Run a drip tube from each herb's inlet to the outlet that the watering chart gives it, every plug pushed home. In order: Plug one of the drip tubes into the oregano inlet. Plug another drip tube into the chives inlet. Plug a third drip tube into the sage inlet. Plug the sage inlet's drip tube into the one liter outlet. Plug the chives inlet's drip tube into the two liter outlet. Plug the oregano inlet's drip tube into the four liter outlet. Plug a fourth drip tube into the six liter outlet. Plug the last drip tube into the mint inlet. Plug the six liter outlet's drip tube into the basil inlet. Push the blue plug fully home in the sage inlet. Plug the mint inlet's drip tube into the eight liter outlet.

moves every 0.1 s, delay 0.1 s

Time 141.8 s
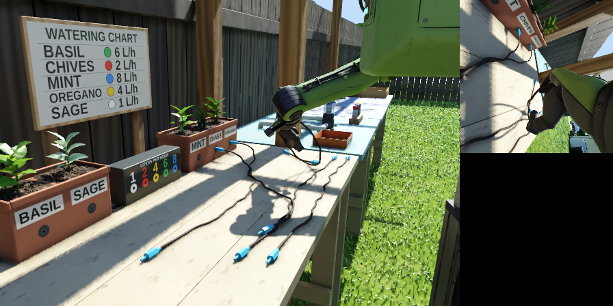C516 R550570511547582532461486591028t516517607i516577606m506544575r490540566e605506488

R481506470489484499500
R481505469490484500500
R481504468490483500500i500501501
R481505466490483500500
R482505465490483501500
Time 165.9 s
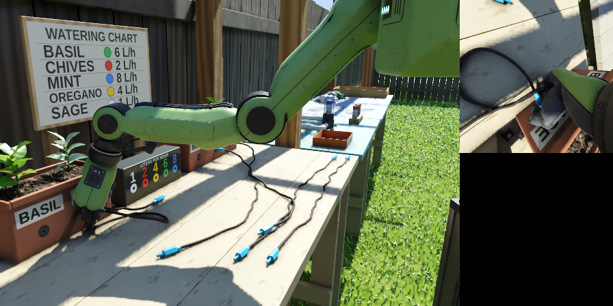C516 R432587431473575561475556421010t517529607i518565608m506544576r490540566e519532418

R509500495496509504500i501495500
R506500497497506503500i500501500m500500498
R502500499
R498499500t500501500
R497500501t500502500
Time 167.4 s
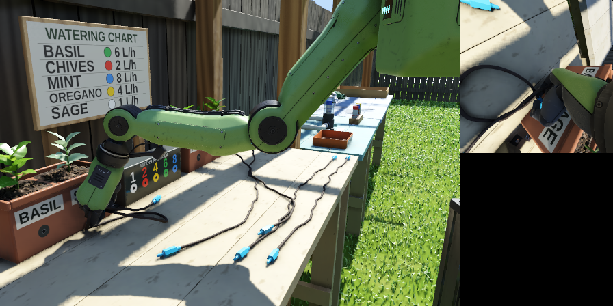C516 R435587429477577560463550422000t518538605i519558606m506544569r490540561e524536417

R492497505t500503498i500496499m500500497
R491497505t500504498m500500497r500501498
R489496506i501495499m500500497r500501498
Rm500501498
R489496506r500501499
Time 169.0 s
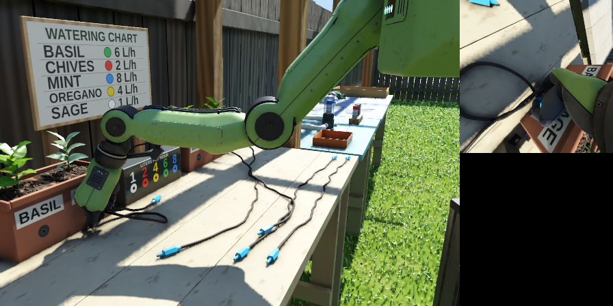C516 R434588430477576560463551422000t520539604i520557605m507545563r490543556e522535418

R490497504
R490497505
R489496505
hold
R489496505
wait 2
R489496506
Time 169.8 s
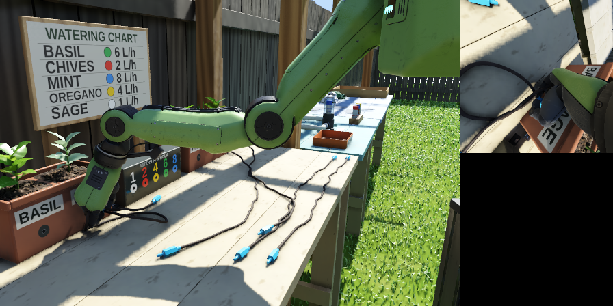C516 R434588430477576560464551422000t520539604i520557605m507545563r490543556e521534418

hold
R489496507
hold
hold
hold
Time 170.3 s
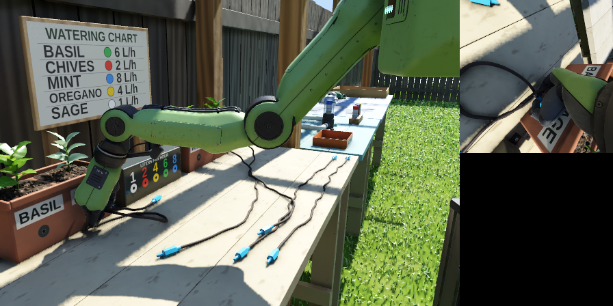C516 R434588430477576561464551422000t520539604i520557605m507545563r490543556e521534418

R489495506
R488494506
R488494506500501502500
hold
R490494504
hold
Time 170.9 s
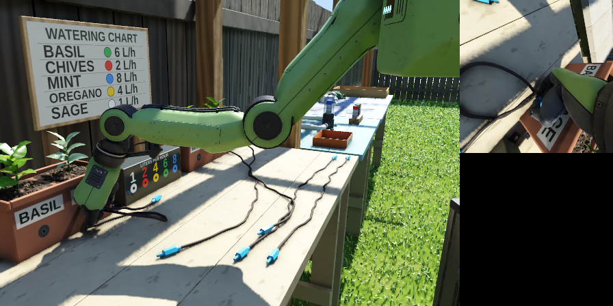C516 R433587431477576561463551422000t519539604i520557606m507545563r490543556e521534418

hold
R495497502500500501500t499503499i500497499
R498500501500500500500t498497502i499502501m500499504r500499504
R499500500t498490502i498507502m500500506r500497507
Rt498489503i498509502m500498508r500498507
R498499500t499491502i498508501m500499509r500499506
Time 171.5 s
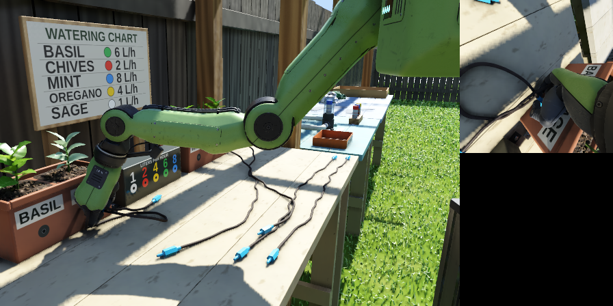C516 R433588431477576561464551422000t518538605i519559606m507544565r490542558e522535418

R501499498t500496500i499506500m500500508
R507493490499499500500t500496499i499507500
R515485481497499501500m499501503
R524477474496499503500i499504500m499501501
R533474472495498504500m500501500
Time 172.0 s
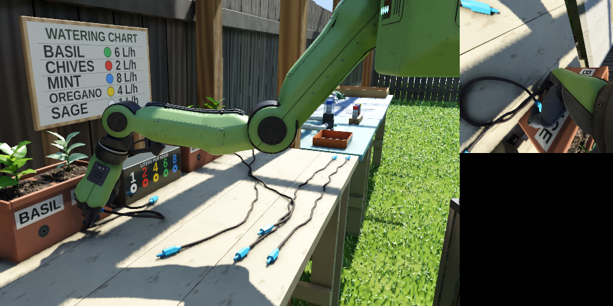C516 R436584427476577559464549421017t517525606i517571608m506544577r490540566e525537416

R540474476495499506500
R546476483496500508500i500499500m500500499
R550478494497502512500m500499498
R552480503498504515500i500498500m500499498
R550481510500505516500i500498500m500499498
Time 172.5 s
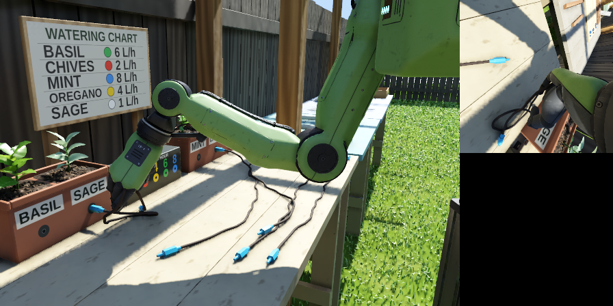C516 R457571416464577553458537417019t517524606i517572608m506544576r490540566e548549407

R544481514502506517500m500500498
R537481516503505518500i500499500
R531482517503505518500i500499500
R525484517504504516500
R520486515504503513500
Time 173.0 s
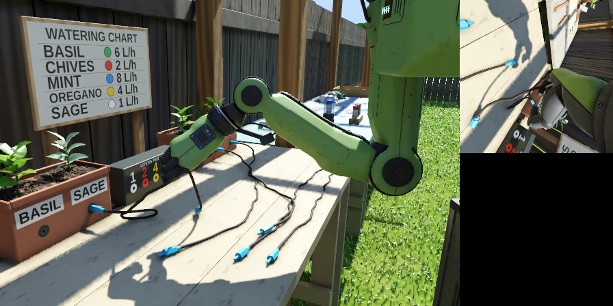C516 R478560422447562558441523422017t517525606i517570608m506544574r490540566e580553407

R512492509503501508500
hold
hold
hold
Rm500500501
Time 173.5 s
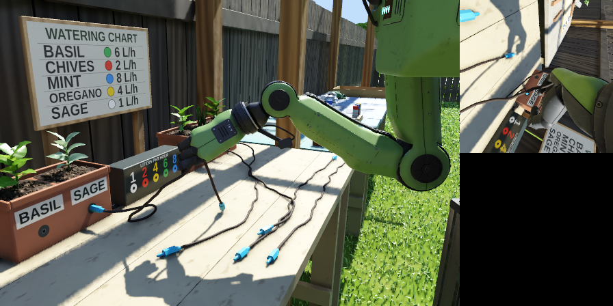C516 R483556426441552562437518424017t517525606i517569608m506544574r490540566e591552410

hold
hold
R500499500
hold
hold
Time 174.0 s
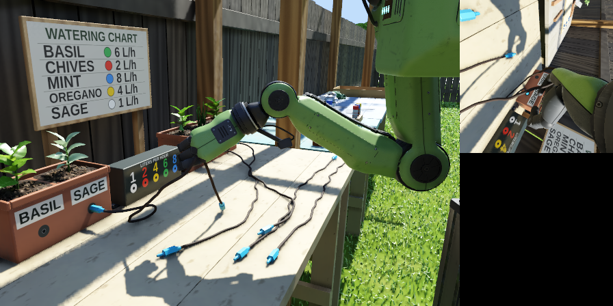C516 R483556427441552562437518425017t517525606i517569608m506544575r490540566e591552410

R501500500
Rm500499500
R501496503500501503500t499492501i499509500
R502489508501501509500t498485509i497521512
R504482511502501514500t498482516i498530517
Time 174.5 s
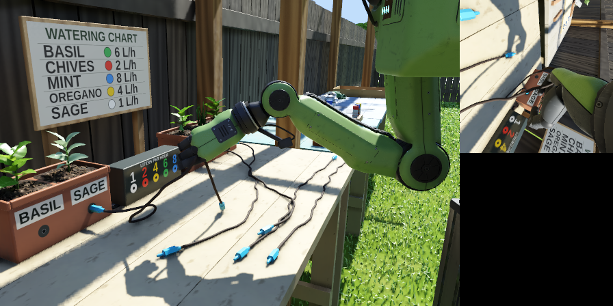C516 R483556427441551562436517425019t517523606i517571608m506543575r490540566e592552411

R506477512502500518500t499482515i500520513m500500499
R507474510502498520500t501490508i502506504m500501499
R508474507502495520500i502496502
R507474503502493519500t500498501i501496502
R507475499502491518500i500496501
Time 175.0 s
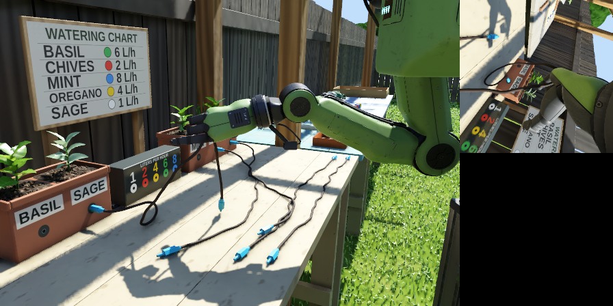C516 R486545432428531562435502424056t516501624i516599625m506543574r490540566e605547425

R506477496501489517500t499499500
R506480494501488515500i499497500m500500501
R505482494501487514500e507483538
R505484493501485514500i499499499
R505486494501484513500
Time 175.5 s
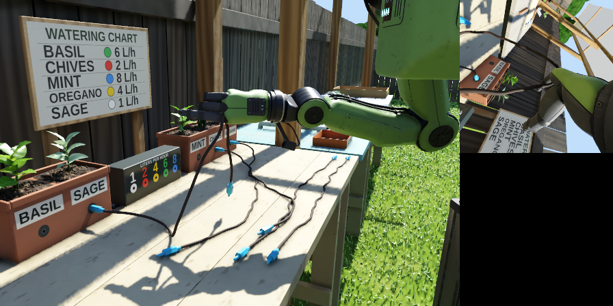C516 R488532430412506548452486413054t515500625i516594627m506544574r490540566e613540445

R504489494501484512500i499500499
R504490496501484511500
R504492498502483510500
R504494500503483509500
R505495503503482508500i499501500
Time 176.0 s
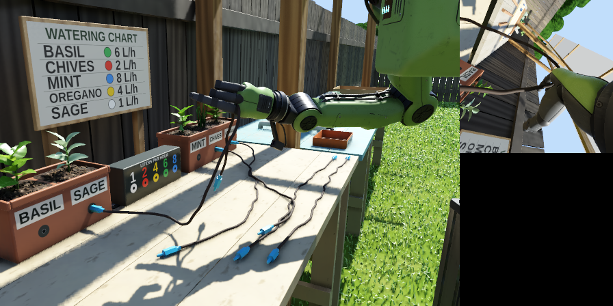C516 R491524426403483517487480403054t515500624i515593626m506544575r490540566e610529464

R506496506503482508500
R507497510504482507500
R508499514504482506500i500501499
R509501519505482506500
R510505527506483505500
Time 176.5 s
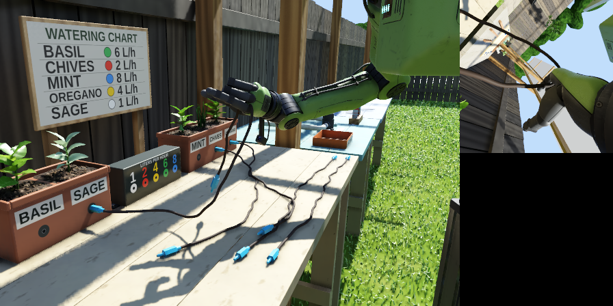C516 R494522429406470483522487403054t515500624i515594625m506544575r490540566e601515482

R512508538508484503500
R511513547509488502500i500501500
R508517552509495500500
R503521552510502500500
R499522551511507500500i500500501
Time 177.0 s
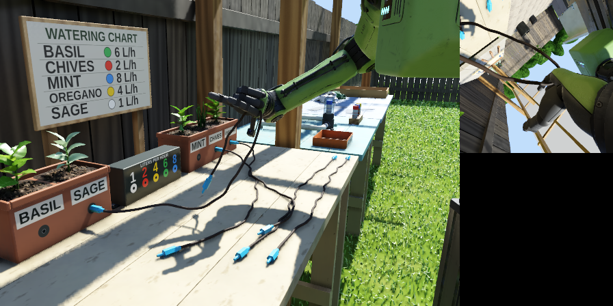C516 R500527449415471457545502411055t515500624i515595625m506544575r490540566e592500493

R495524550512511499500m500499499
R493524550512514499500
R492522549513515500500i500499500
R491520547513516500500
R490518546513516500500
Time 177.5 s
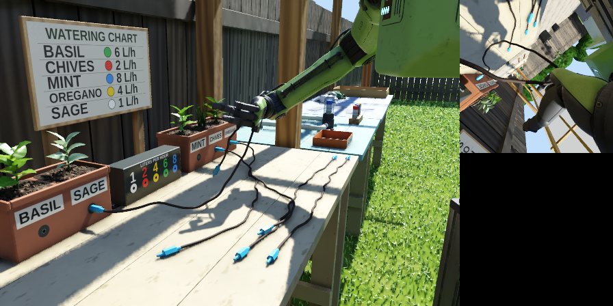C516 R498539476407480468528521406054t515500624i515595626m506543574r490540566e590497495

R490516545513516500500m500501501
R491514544513516499500
R492513542512515499500
R494510537511513500500
R495508530509511500500
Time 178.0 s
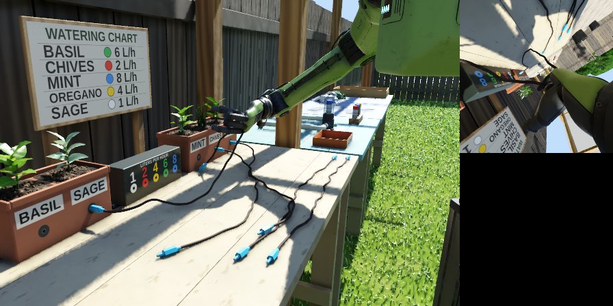C516 R493547501402485490502543410054t515500624i515594626m506544575r490540566e589497495

R497505520506508500500
R499502509
hold
hold
hold
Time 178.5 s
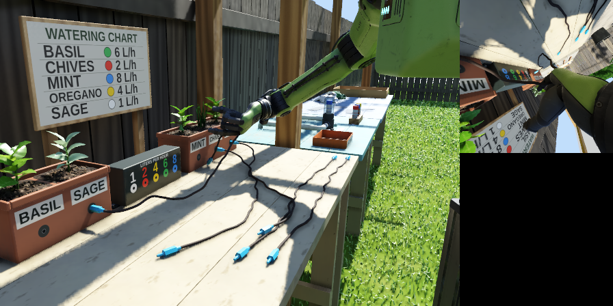C516 R492549510401486500493551414054t515500624i515594626m506544575r490540566e588499494

hold
Ri500499499
R501499501
R502498503501500501500
R503498504502499502500m500500499
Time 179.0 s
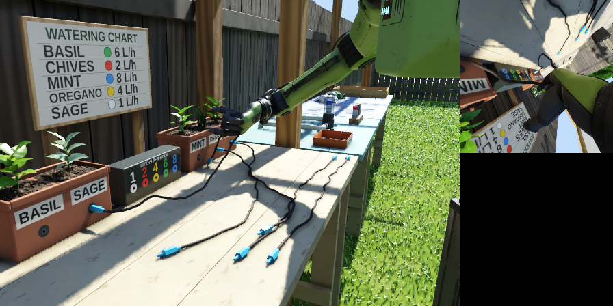C516 R492549511401485500493551414054t515500624i515593625m506544575r490540566e588499494

R503498503502499502500i500501500
R503498503502499503500
R504498504502500503500
R504498504502499502500i500501501
R504497504502499502500i499501501
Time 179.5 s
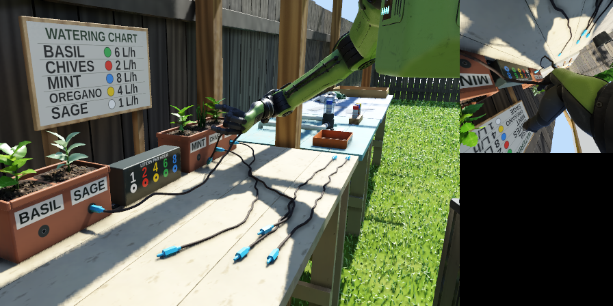C516 R494548512402481498491554416054t515500624i515594625m506544574r490540566e588499494

R504498504502500502500m500499500
R504498503501500502500
R504498503501500502500i500499500m500500501
R504498503502500502500
R505499503502500502500i500499500
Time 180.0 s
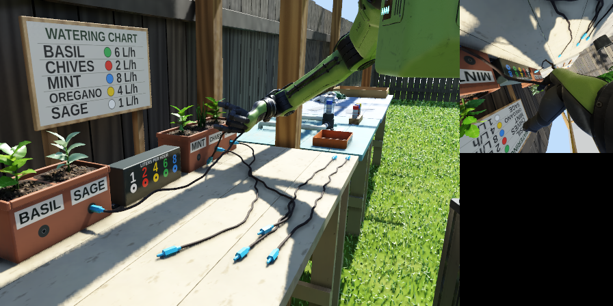C516 R496547515403478496490556418054t515500624i515595626m506543574r490540566e588500494

R505499503501499502500
R504499504501499502500
R504498504
R504498503501500502500
R505498503502500502500m501500500
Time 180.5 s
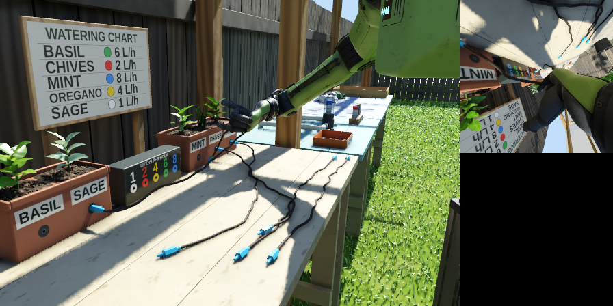C516 R499546517403475495489557419054t515500624i515594626m506544575r490540566e588500494

R505498503502500502500
R505498503
R505499503501500501500
R505498503502499502500i500499499
R505498503m499500500
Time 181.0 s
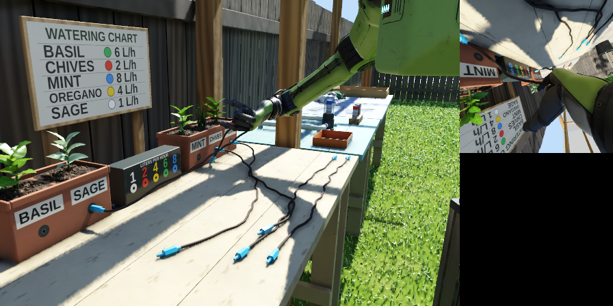C516 R501546518404472494488559420054t515500624i515594626m507544575r490540566e588501493

R505498503501499502500
R505499503501499502500
R506499503502499502500i499501500
R506499503
R506499504501499501500
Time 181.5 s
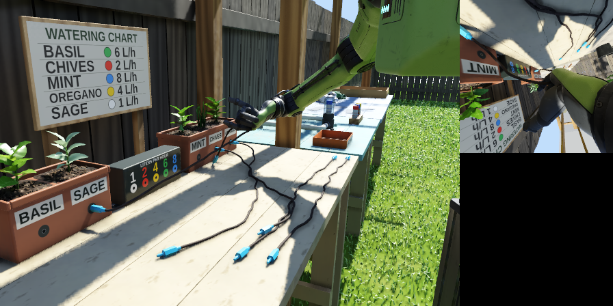C516 R504545520405468492486561422054t515500624i515594625m506544575r490540566e588501493

R506498503501499501500i500501501
R506498503502499501500
R507498504502499501500m500500499
R508498503502499501500
R501500500500500500500i500499500
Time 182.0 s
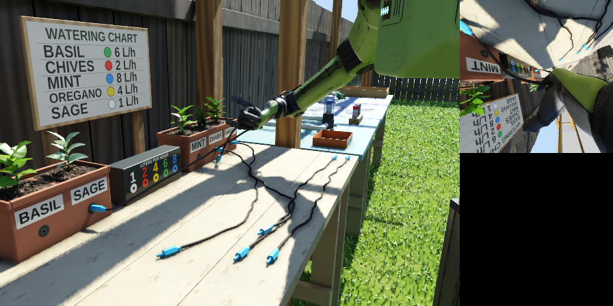C516 R506544521407465491484562423055t515500624i515595626m506544574r490540566e588503493

hold
hold
hold
Rm500500501
Ri499500499
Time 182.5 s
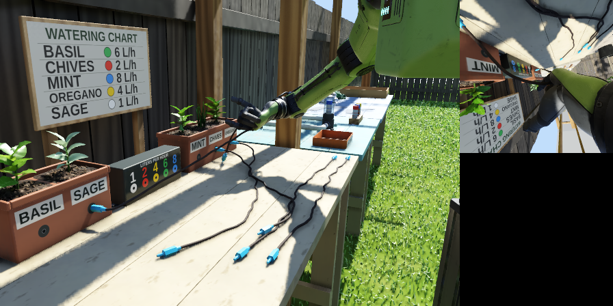C516 R505545521407465492483561423054t515500624i515594626m506544574r490540566e588503493

hold
Ri499500499
hold
hold
hold
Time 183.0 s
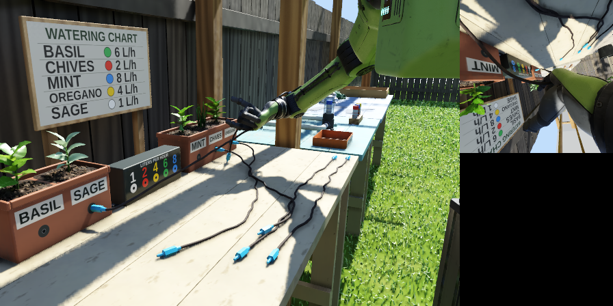C516 R505545521407465492483561423054t515500624i515594625m506544575r490540566e588503493

hold
Rm500500499
Ri500500501
hold
hold
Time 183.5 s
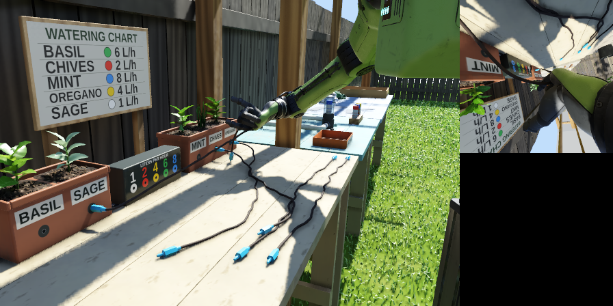C516 R505545521407465492483561423054t515500624i515594625m506544574r490540566e588503493

Ri499500500
hold
R504498501501498500500
R506497501502498500500
R507496502503498500500m499499501
R508496502504497500500
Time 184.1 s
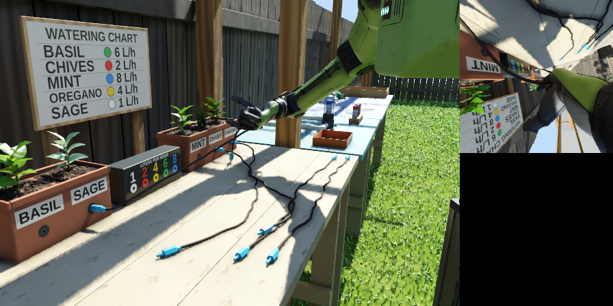C516 R506544521407464491483562423055t515500624i515595626m506544574r490540566e588503493

R509496502503497500500
R509497503503498500500
R509498504
R510498504502499500500m501500499
R510498504502498500500m501501499
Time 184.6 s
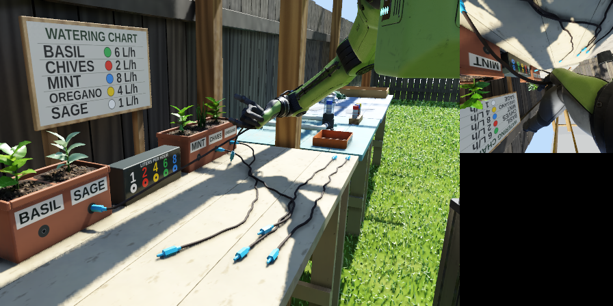C516 R508543522408462488483564425054t515500624i515595626m505543575r490540566e588503493

R510498504502498500500i500499500
R510497504
R510498505502499499500
R510498505502499499500
R510498504
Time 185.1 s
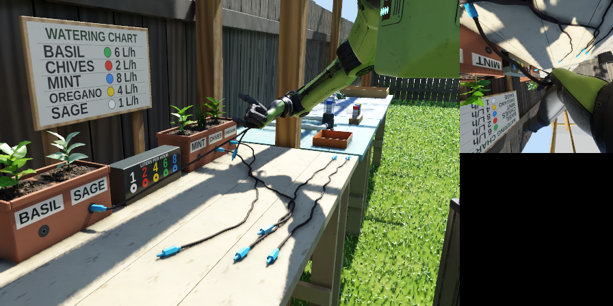C516 R511543523409460488481565426054t515500624i516594626m507544574r490540566e588504493

R510497504502498499500
R510498504i498499500m499499500
R509498504502499499500
R510498505
R510498505
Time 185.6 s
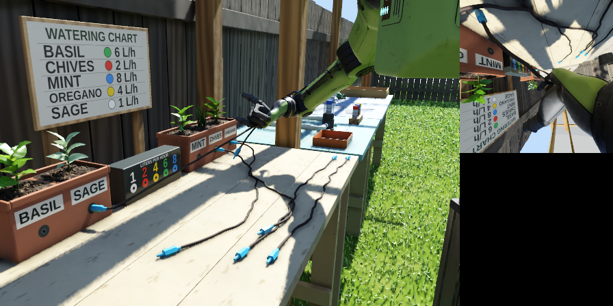C516 R513542525410459488480565427054t515500624i515594625m506544575r490540566e588504492

R500500500500499499500
R499500498i498499499
hold
hold
Ri499501500
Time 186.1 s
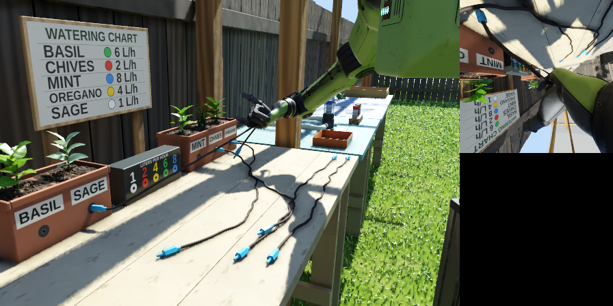C516 R513542525410458489479564426054t515500624i515593625m506543575r490540566e588505492

hold
Ri499502500m500500499
R504498501501498498500t500496500i499505500
R506498502501498497500t500488499i500514498
R507498503i500514497
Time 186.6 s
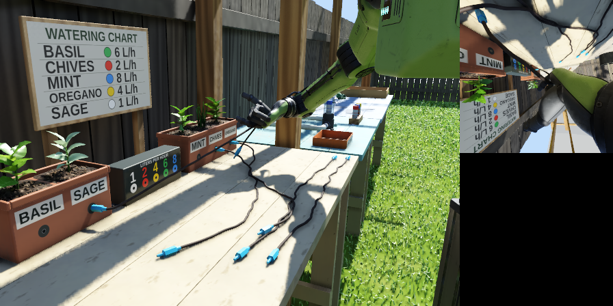C516 R513542525410459488480565426056t515499624i515596625m506544574r490540566e588504492

R508499504i500509497
R509499505500499498500
R510499505500499498500i498500499
R511499505i498498500
R511499504501499498500i498497501
